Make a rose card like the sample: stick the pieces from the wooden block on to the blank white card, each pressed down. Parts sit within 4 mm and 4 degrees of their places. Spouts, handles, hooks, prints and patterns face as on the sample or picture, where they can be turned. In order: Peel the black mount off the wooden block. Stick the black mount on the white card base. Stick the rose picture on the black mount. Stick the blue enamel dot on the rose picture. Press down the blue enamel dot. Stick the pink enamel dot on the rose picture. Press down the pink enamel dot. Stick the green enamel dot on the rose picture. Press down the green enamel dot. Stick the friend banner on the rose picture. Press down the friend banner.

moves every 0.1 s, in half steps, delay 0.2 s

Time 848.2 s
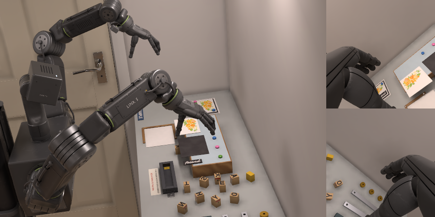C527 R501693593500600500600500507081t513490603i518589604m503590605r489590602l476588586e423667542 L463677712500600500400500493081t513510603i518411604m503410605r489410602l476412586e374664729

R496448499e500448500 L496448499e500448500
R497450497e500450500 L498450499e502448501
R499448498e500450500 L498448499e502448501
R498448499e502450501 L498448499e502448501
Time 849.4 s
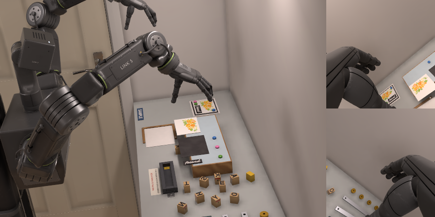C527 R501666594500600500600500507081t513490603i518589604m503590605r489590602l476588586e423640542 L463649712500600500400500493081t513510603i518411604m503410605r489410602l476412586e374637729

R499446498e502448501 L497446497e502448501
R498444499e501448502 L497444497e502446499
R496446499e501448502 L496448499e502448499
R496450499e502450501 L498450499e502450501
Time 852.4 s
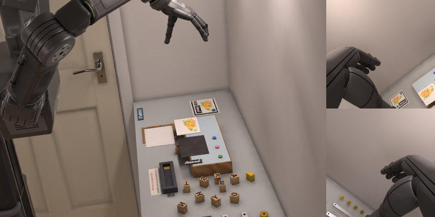C527 R501623593500600500600500507081t513490603i518589604m503590605r489590602l476588586e423596541 L464611714499600495400498493081t513510603i518411604m503410605r489410602l476412586e374597733

L502616530461504512500
L502634517455506513500
L500650500451508514500
L496662476446510516500
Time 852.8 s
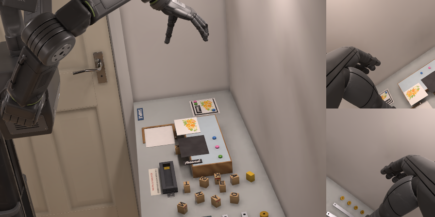C527 R501623594500600500600500507081t513490603i518589604m503590605r489590602l476588586e423596541 L464628719492597475401491495081t513510603i518411604m503410605r489410602l476412586e375611745

L493668450444514516500
L493672434449518511500e526672549
L501678434465520499500e530684535
L515686446488518484500e526696511
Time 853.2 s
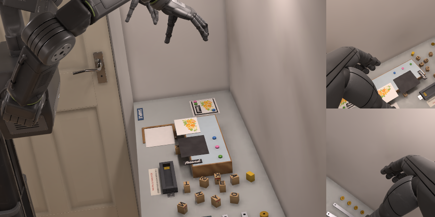C527 R501623594500600500600500507081t513490603i518589604m503590605r489590602l476588586e423596541 L464656714482583447402482507081t513510603i518411604m503410605r489410602l476412586e378637756

L525690453506516471500e517698490
L529686454517510461500e507700467
L527674447521506454500e495698443
L525654440524500451500e483692419
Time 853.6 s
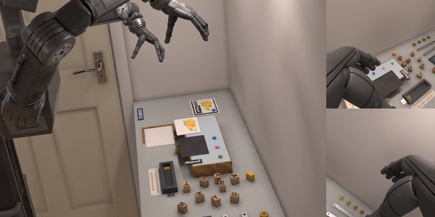C527 R502623594500600500600500507081t513490603i518589604m503590605r489590602l476588586e423595541 L467689705483580442402492519081t513510603i518411604m503410605r489410602l476412586e381671756

L522632435524494451500e472680399
L518610434523486452500e462662380
L513588437523482454500e456644366
L509566444524476457500e450622356
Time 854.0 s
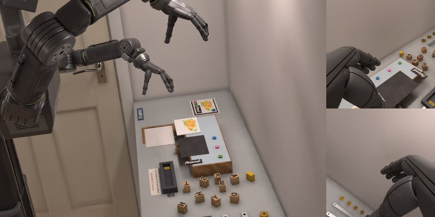C527 R501623594500600500600500507081t513490603i518589604m503590605r489590602l476588586e423596541 L473716695507588453404518520081t513510603i518411604m503410605r489410602l476412586e377703740

R497500497 L504550454525472461500e449600351
L499534465525470468500e451578352
L494522476526468474500e455560355
L490514485524468480500e459542362
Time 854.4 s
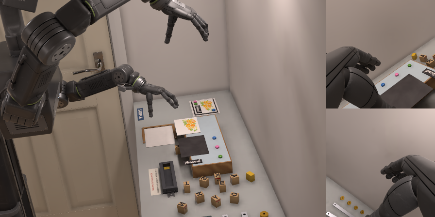C527 R501623593500600500600500507081t513490603i518589604m503590605r489590602l476588586e423595541 L475728686534588468409539510081t513510603i518411604m503410605r489410602l476412586e368722716

L488508492523470484500e464528374
L486504498522472487500e468516388
L485500502519476491500e477508402
L484498504516478496500
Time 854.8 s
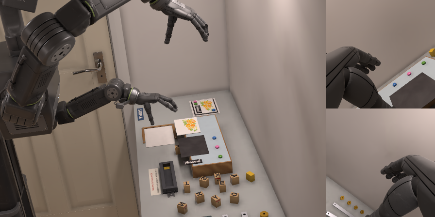C527 R501623593500600500600500507081t513490603i518589604m503590605r489590602l476588586e423596541 L474730684549586488413550500081t513510603i518411604m503410605r489410602l476412586e362728693

L488498505511484497500
L490498506509488498500
hold
hold
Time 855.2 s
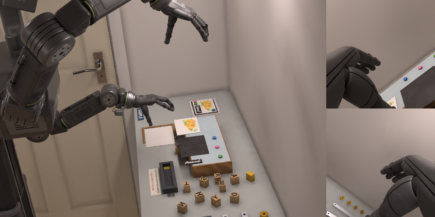C527 R501623593500600500600500507081t513490603i518589604m503590605r489590602l476588586e423596541 L473730685553585502415553494081t513510603i518411604m503410605r489410602l476412586e359728682

hold
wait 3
L496498501
hold
hold
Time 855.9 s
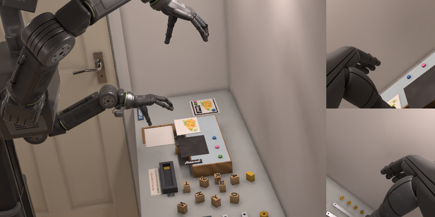C527 R501623593500600500600500507081t513490603i518589604m503590605r489590602l476588586e423596541 L472730685553585504415553494081t513510603i518411604m503410605r489410602l476412586e358728681

hold
L499516502499500496500t500498501i500502501m500503500r500503500l500502501e492498508
L502534501500500492500t500492501i500508501m500508500r500508500l500506503e482494520
L504558501502500486500t500489501i500512501m500512500r500512500l500508504e476492529
L506574502501500480500t500488500i500512500m500512500r500512500e479492517
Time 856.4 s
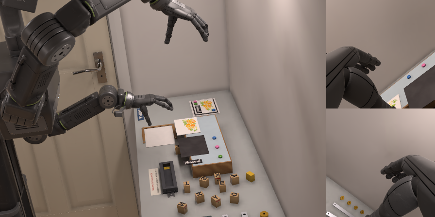C527 R501623593500600500600500507081t513490603i518589604m503590605r489590602l476588586e423596541 L472731686554584504416554493081t513509604i518412605m503412605r490412602l476414587e357727682

L512588503501500475500t500488500i500511500m500512500r500512500l500506503e488496497
L518594501501500473500t500488500i500511500m500512500r500512500l501509502e503502480
L523588500502500476500t500486500i500511500m500512500r500512500l501514502
L527574501502500478500t500488500i500511500m500512500r500512500l500513500
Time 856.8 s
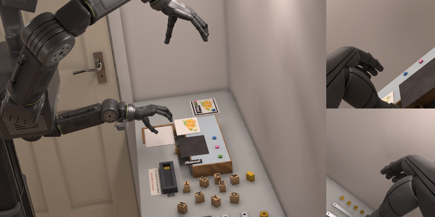C527 R501623593500600500600500507081t513490603i518589604m503590605r489590602l476588586e423596541 L474744686564577505423564494053t513494604i518428606m503428605r490428602l476422591e355726683

L524552502500500484500t500490500i500512500m500512500r500512500l500511500
L520534503501500488500t500490500i500506500m500508500r500505500l500510500
L510518501t500497500i500506500m500505500r500505500l500505500
Lt500496500i500504500m500503500r500504500l500505500
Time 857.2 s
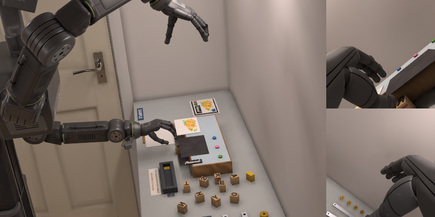C527 R501623593500600500600500507081t513490603i518589604m503590605r489590602l476588586e423596541 L480757686573568506432573495022t513478605i518444606m503444605r490443602l477440592e360728680

Lt500496499i500504499m500502499
Lt501485495i500509497m500505498
Lt500498500i500502500m500501500
Lt501494498i500504499m500502500
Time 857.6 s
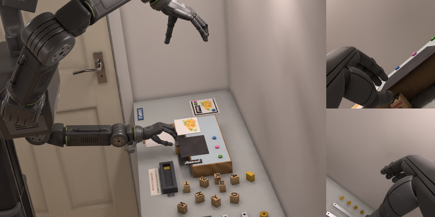C527 R501623593500600500600500507081t513490603i518589604m503590605r489590602l476588586e423596541 L480758686574567506433574495013t513474604i518448605m503447605r490447602l477445592e361728679

L506502502t499506502i500496501m500498501
L519508505
L529512506
L534510505499500498500t500503501
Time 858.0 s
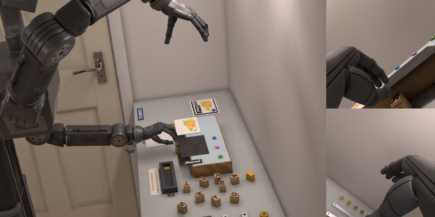C527 R501623593500600500600500507081t513490603i518589604m503590605r489590602l476588586e423596541 L481758686574567506433574495008t513470603i518450605m503448605r490447602l477445592e362729680

L531506502
L526502503
L518498501t500494500i500504500m500505500r500505500l500505500
L510500501
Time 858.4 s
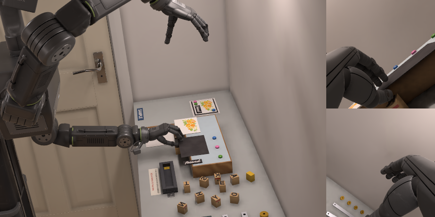C527 R502623593500600500600500507081t513490603i518589604m503590605r489590602l476588586e423596541 L487760687574567506434575494014t512474605i518448605m503447605r490447602l477445592e368730680

L504498501t500494500i500504500m500505500r500506500l500506500
Lt500498500i500504500m500501500r500506500l500506500
L501496502t500499499i500505500r500506500l500506500
L502496501t501494498i500502499m500502499r500502499l500503500
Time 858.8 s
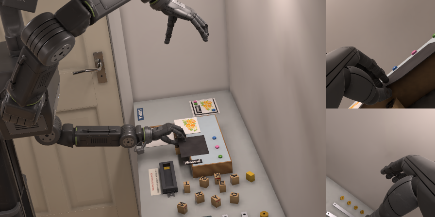C527 R501623593500600500600500507081t513490603i518589604m503590605r489590602l476588586e423596541 L489760687575566506434575494006t512470605i518451605m503451606r489453602l477451592e369730680

L500494500t501488496i500503498m500503499r500502499
L500490500t502484494i499504497m500504498r500503499
L502486501t501488496i499505498r501503499
L504482499t501491497r501505498
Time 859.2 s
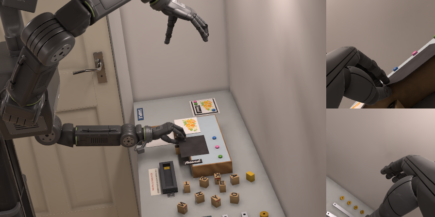C527 R501623593500600500600500507081t513490603i518589604m503590605r489590602l476588586e423596541 L489759687574567506434575495000t512466604i518453605m503453605r489455603l477455592e369730680

L504482499i500505498
L506482500
L504484499
L502488501t501490496i500503499
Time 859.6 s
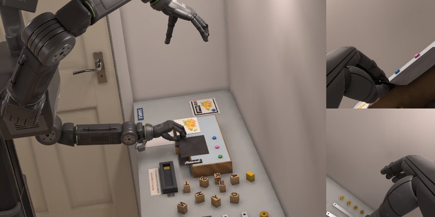C527 R502623593500600500600500507081t513490603i518589604m503590605r489590602l476588586e423596541 L490756687574567506433574495000t512465603i517455604m503454604r489455603l477455592e370730681

Lm500501500
hold
hold
L496496501500498500500r501506497
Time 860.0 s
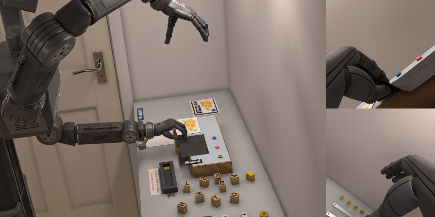C527 R501623593500600500600500507081t513490603i518589604m503590605r489590602l476588586e423596541 L491755687574567505433574495000t512466604i517456604m503455604r489455603l477455592e370730681

Li500502499
hold
hold
hold
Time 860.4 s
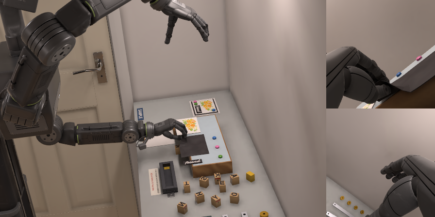C527 R501623593500600500600500507081t513490603i518589604m503590605r489590602l476588586e423596541 L491755687574567506433574494000t512466604i518456604m503455604r489455603l477455592e370730680

Li500501500
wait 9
Lr501507497
L498494501
hold
hold
hold
hold
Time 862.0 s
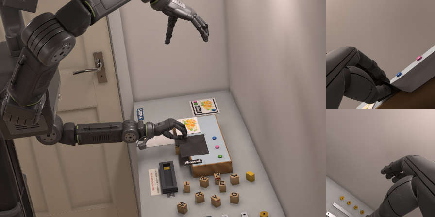C527 R502623593500600500600500507081t513490603i518589604m503590605r489590602l476588586e423596541 L491755687574567506433574494000t512467604i518456604m503455604r489455603l477455592e370730680

Lt500489496r502507496
hold
hold
Lr500506496
hold
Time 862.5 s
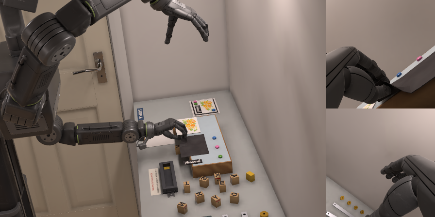C527 R501623593500600500600500507081t513490603i518589604m503590605r489590602l476588586e423596541 L491755687574567506433574494000t513467604i518456604m503455604r490455603l477455592e370730680

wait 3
Lr502506497
hold
hold
L496494501
L496492501
Lr500505497
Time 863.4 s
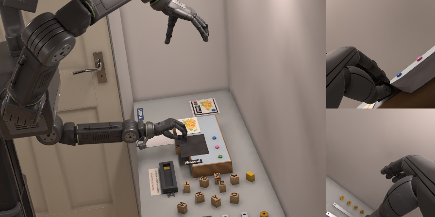C527 R501623593500600500600500507081t513490603i518589604m503590605r489590602l476588586e423596541 L491755687574567506433574494000t513467604i518456604m503455604r490455602l477455592e370730680

L496490501t500488496l500501500
L493488502
L493486502m500502499
L498500501t501485495i500503499r500501500
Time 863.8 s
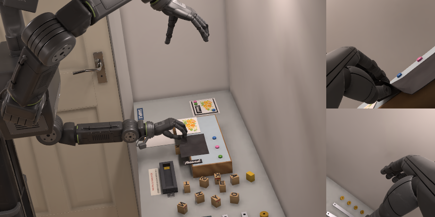C527 R502623593500600500600500507081t513490603i518589604m503590605r489590602l476588586e423596541 L491754687574567506433574494000t512468604i518456604m503455604r489455602l477456592e370730680

Ll500501500
L496504501i499504499m500502499r501502499
Lt502489496i499505498m501504499r501505498
Li499506498
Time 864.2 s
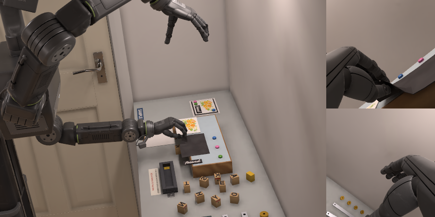C527 R501623593500600500600500507081t513490603i518589604m503590605r489590602l476588586e423595541 L491754687574567506434574494000t513465604i518455604m503454604r489453603l477457592e370730680

Lr500504498
L500498500
L500496500
L498492499500502500500
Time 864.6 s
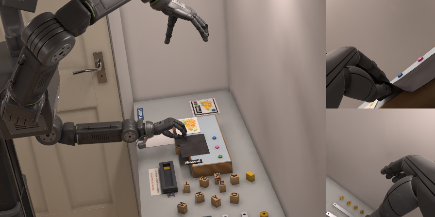C527 R501623593500600500600500507081t513490603i518589604m503590605r489590602l476588586e423596541 L491754687574567506433574494000t513466604i517456604m504455605r489454602l477457592e370730680

L498490499
L498490499
L498488499
L498488499
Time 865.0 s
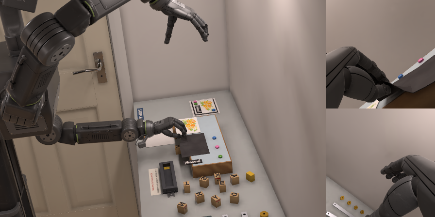C527 R501623593500600500600500507081t513490603i518589604m503590605r489590602l476588586e423596541 L491753687574567505433574495000t513466604i517456604m504455605r489454602l477457592e370730681

L498486499
L498486499
L498486499
L498488499i500506497r501500500
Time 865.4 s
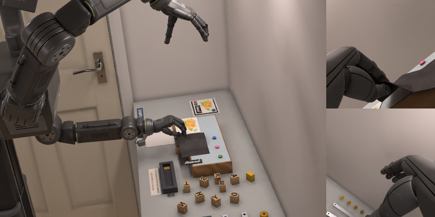C527 R501623593500600500600500507081t513490603i518589604m503590605r489590602l476588586e423596541 L491751687574567505433574495000t513465604i517456605m504456605r489456601l477457592e369730682

hold
Lt500491496
hold
hold
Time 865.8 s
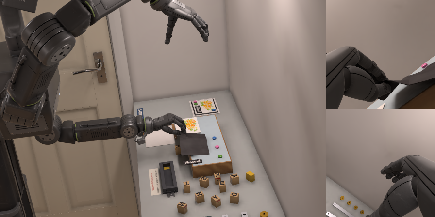C527 R501623593500600500600500507081t513490603i518589604m503590605r489590602l476588586e423596541 L491749686574567505433574495000t514464604i517455605m504456605r490456601l477457592e369730682

L493488502
L486476505
L475464514500502500500t499491497i500507497m500503498r499499500
L468460526500504500500
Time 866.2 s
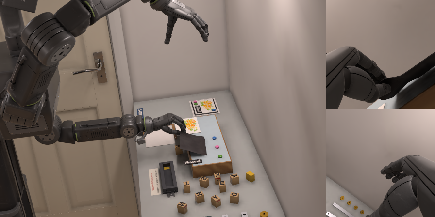C527 R501623593500600500600500507081t513490603i518589604m503590605r489590602l476588586e423596541 L490749687574567505433574495000t514465604i517455604m504456605r490456601l477457592e368730682

L456466546499506502500
L449476567499508502500
L444486584499508502500
L439494595500508500500
